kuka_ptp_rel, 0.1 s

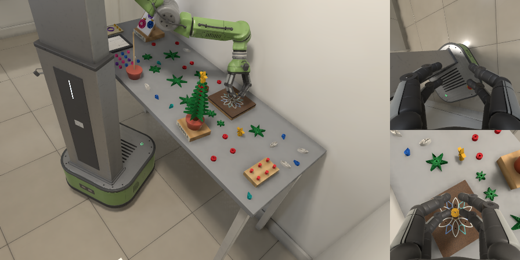R joints 60 -20 56 52 118 101 -35, 166 -596 862, -40 -31 -86, -60 80 0, 12, tips 18 -15 146, 18 13 145, -18 16 146, -18 -16 146. L joints 100 -13 8 41 135 62 -44, -29 273 576, -33 -26 -91, 54 74 -41, 50, tips 18 33 147, 18 -33 147, -18 -33 147, -18 33 147. Torso joints 817. Base. Camera -821 -730 1630, 66 19 -73, 41 -90 13

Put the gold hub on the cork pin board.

R: PTP_REL {A1 -0.25, A2 0.42, A3 -0.80, A4 -0.59, A5 0.38, A6 -0.96, A7 1.15}
R: GRIP(12.1)
L: GRIP(50.2)
